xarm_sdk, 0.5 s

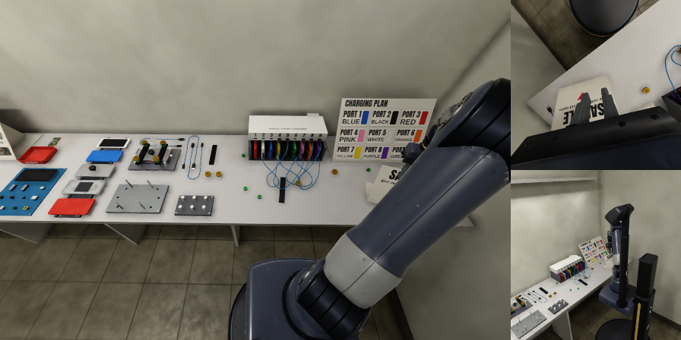R 405 -355 1006, -5 1 -100, 33 94 -1, 23. Base. Head 0 52. Camera 16 154 1541, 61 0 -79, 0 -100 0
arm.set_servo_cartesian([405.3, -355.0, 1006.2, -179.5, -2.7, 160.8])
arm.set_gripper_position(176)
base.move(0.0, 0.0, 0.0)
head.move(0.0, 52.1)

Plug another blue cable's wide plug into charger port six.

arm.set_servo_cartesian([404.8, -356.0, 1005.5, -179.6, -2.7, 160.8])
base.move(-5.7, -144.2, -0.1)
head.move(-0.2, 51.9)
